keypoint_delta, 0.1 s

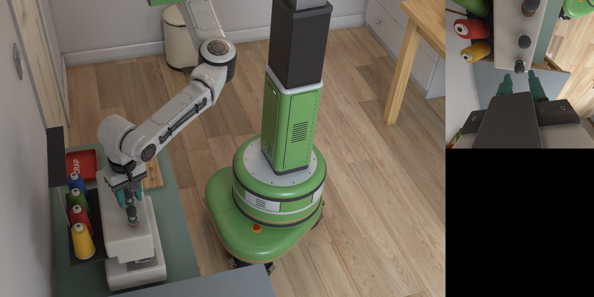R -238 1070 945, 0 100 0, 82 0 57, 36. Base. Camera 2128, 0 69 73, 100 0 0

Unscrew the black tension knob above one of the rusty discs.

R499508501 B500500500
